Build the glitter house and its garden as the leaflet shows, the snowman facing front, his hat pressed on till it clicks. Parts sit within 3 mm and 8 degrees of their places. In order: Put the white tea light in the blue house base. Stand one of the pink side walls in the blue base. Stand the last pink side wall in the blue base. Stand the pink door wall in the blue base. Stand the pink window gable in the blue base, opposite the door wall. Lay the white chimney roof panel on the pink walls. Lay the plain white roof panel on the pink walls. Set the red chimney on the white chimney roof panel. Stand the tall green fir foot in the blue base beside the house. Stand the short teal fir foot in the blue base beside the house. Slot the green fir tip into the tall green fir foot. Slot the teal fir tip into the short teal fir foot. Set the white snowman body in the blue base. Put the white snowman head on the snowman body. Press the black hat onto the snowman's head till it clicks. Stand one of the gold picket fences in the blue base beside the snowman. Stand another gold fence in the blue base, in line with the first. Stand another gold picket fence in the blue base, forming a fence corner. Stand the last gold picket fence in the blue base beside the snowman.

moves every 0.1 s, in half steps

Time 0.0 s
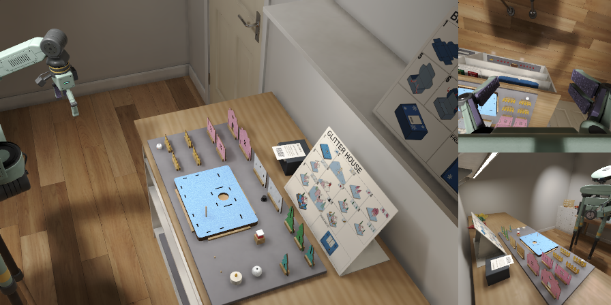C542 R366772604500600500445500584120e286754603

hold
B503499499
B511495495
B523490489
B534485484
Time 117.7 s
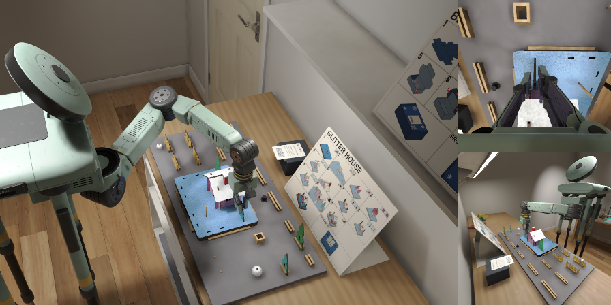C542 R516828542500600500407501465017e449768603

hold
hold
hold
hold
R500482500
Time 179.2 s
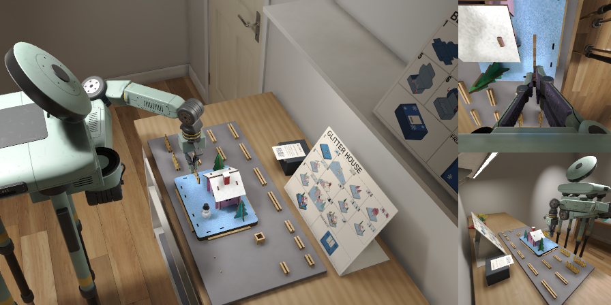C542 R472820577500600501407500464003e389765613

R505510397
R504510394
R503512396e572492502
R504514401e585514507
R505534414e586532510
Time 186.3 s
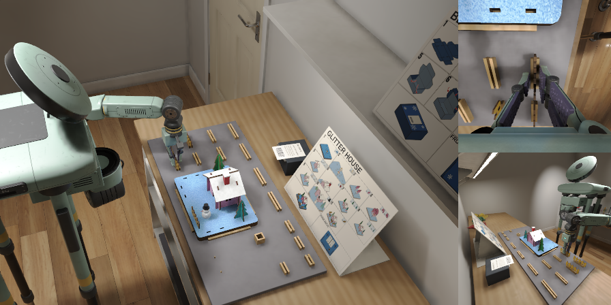C542 R454839610500600500407500464013e364784608

hold
hold
hold
hold
R500488500
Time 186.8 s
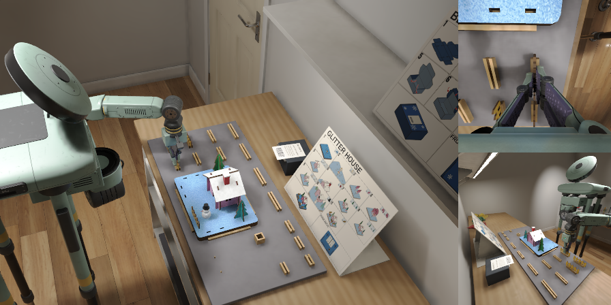C542 R454839610500600500407500464003e364784608

R500476500
R500464500
R502456501
R500460500
R500470500
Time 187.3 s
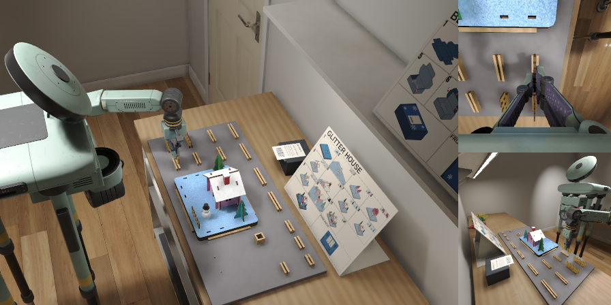C542 R454830610500600500407500464003e364780608

R500484500
hold
hold
R503492486
R508486467
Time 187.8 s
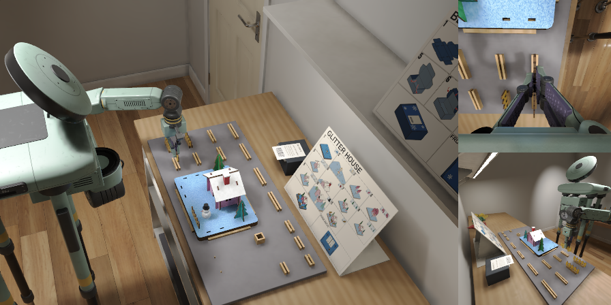C542 R454828609500600500407500464003e364778608

R516494436
R523506408
R526512394
R526512392
R526512394
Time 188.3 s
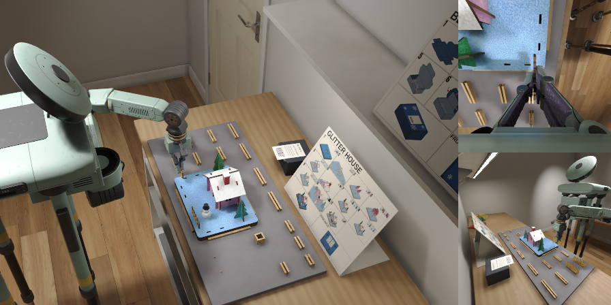C542 R460828585500600501407500464003e374774611

R523514402497500501500
R516522431
R508528467
R502520488
R501506496
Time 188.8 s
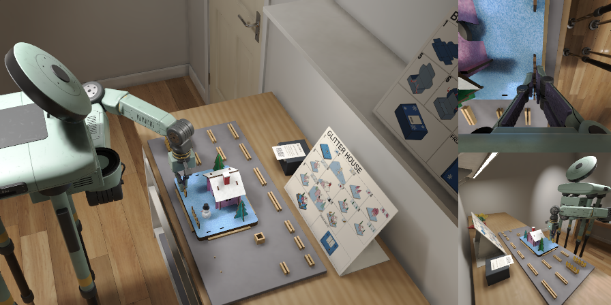C542 R463834570499600500407499464003e385772614

hold
hold
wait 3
R499502502
R499506502500502500500
R499506502
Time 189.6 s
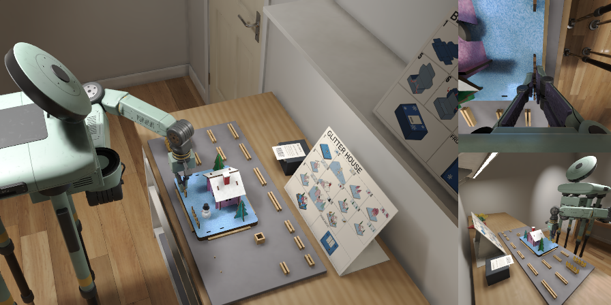C542 R463834570499600500406499465003e385772614

R500506500
hold
R498502499
R496500499
R496500499
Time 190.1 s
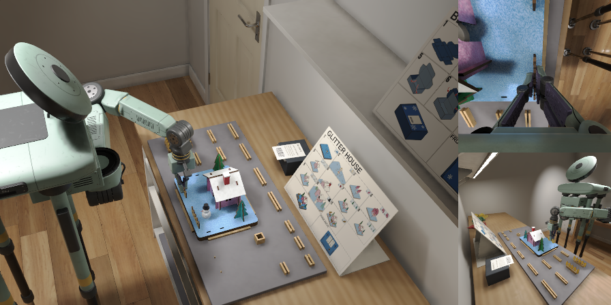C542 R463835570500600500406500465003e384773614

R498502499
R502504501
R502508501
R502512501
R500508500
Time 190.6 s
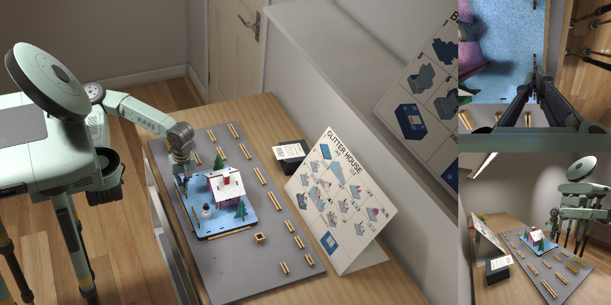C542 R464837570499600500406499465003e385773614

hold
hold
R500502500500500500510
R500502500500500500508
hold
hold
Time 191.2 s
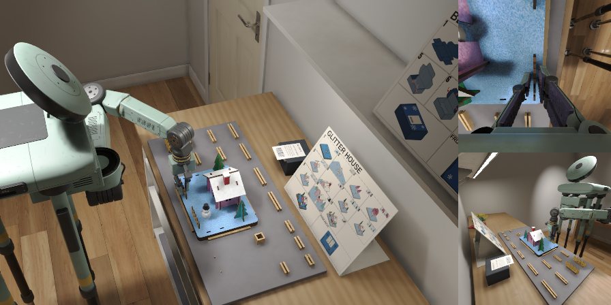C542 R464837570499600500406499465014e385774614

hold
hold
R500484500
R499468502
R497458507
R495460519500500500510
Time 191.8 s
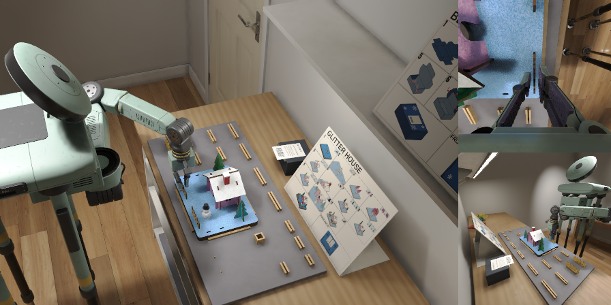C542 R463831571499600500406499465014e384771614

R487474551
R476492579
R472500594
R471500598
R471500598
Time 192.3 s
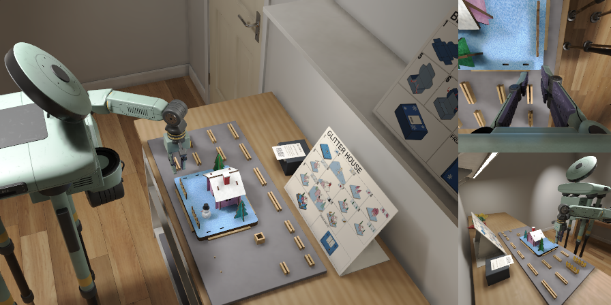C542 R458828588499600499406499465024e370776610

R471500598
R471500598
R471500598503498499500
R471500598
R472500596
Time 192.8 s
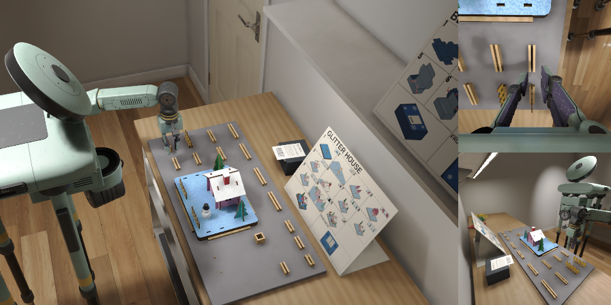C542 R450828617500600500407500464024e361781606

R472500594
R475502587
R484512558
R492520531
R498516512
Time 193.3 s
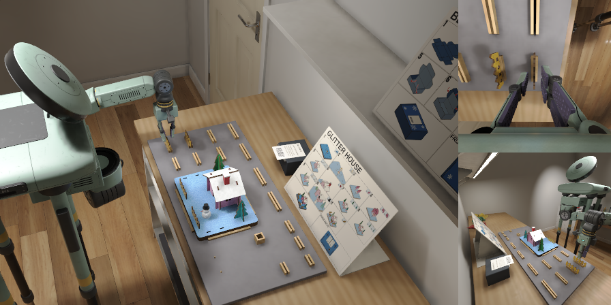C542 R444830635500600500407500464024e360783606

hold
hold
hold
hold
hold
hold
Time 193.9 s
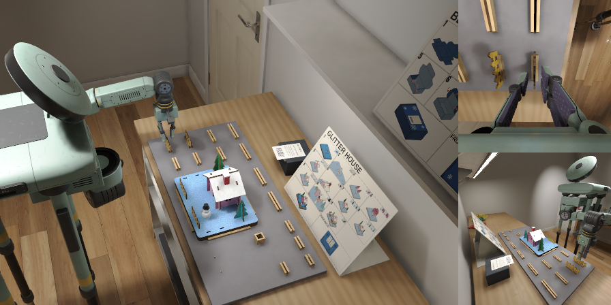C542 R444831636500600500407500464024e360783606

R500512500
R500524500
R500530500
R500532500
R500526500
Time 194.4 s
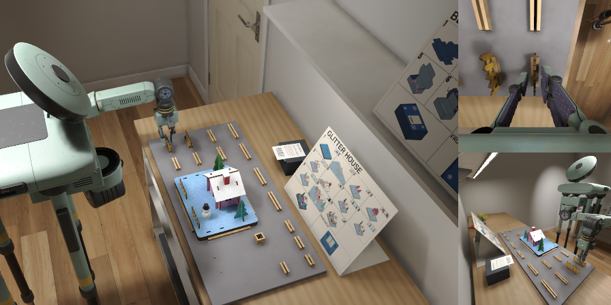C542 R444837636500600500407500464024e359786606

R500518500500500500476
R500510500
R500506500
hold
hold
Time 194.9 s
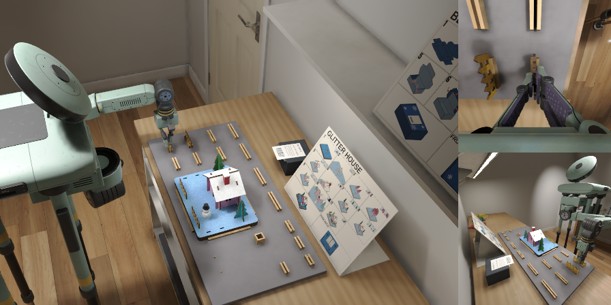C542 R444839636500600500407500464004e359788606

hold
hold
hold
R500488500
R500474500
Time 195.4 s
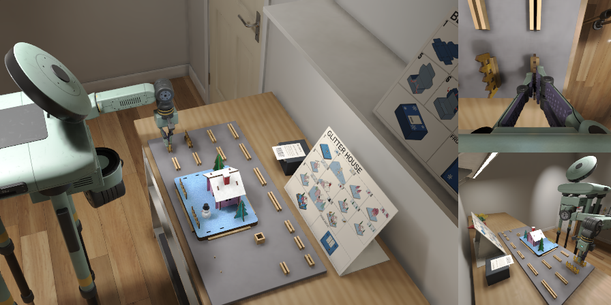C542 R444838636500600500407500464003e359787606

R500462500
R500458500
R500462500
R500470500
R502484501
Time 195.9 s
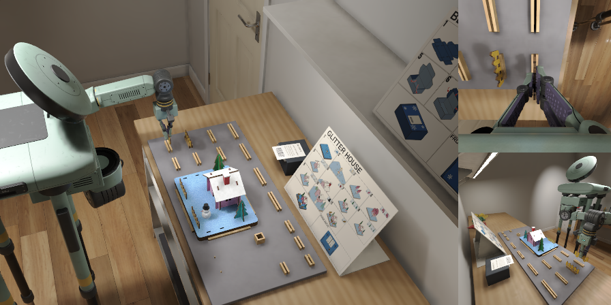C542 R444828636500600500407500464003e360782606

R500494500
hold
hold
R502492494500494500500
R506484490500488500500
R512488479500480500500
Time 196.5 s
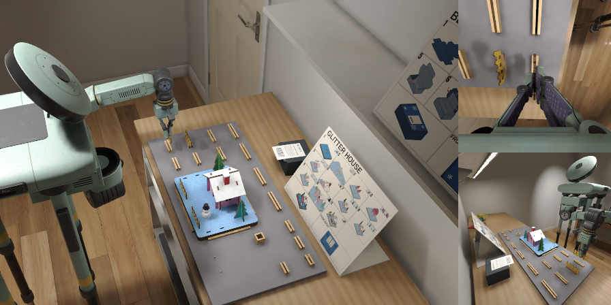C542 R445826635500600500408500460003e360781606

R519498469500470500500
R520504465500466500500
R521504463498464499500
R521504463498464499500
R521504461500462500500
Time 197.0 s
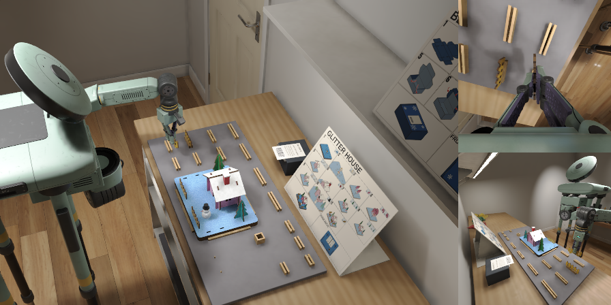C542 R450827626500600500425500434003e362778607

R521504461500462500500
R521504463498464499500
R521504463498464499500
R521504463500464500500
R521504463500464500500
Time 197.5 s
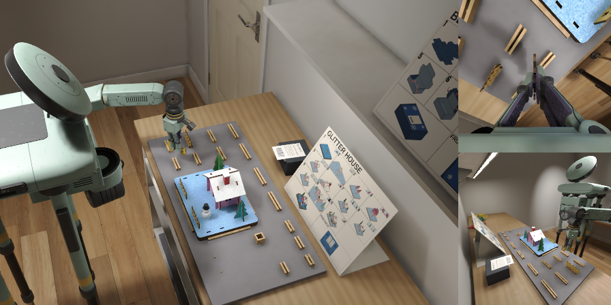C542 R455828615500600500452500412003e366774608

R521504461498464499500
R521502463498464499500
R521504463500464500500
R519504462500462500500
R519504462500462500500
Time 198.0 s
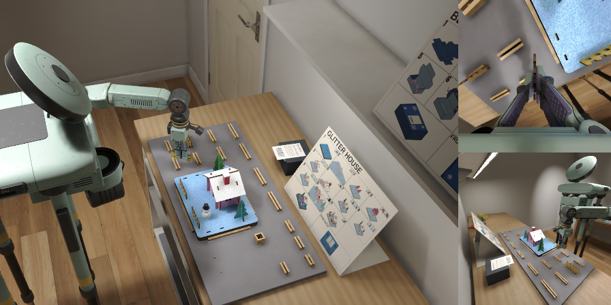C542 R461829605500600500484500401003e371770609

R521504461500462500500
R521504461498464499500
R521504461498464499500
R521502463500462500500
R521502463500464500500
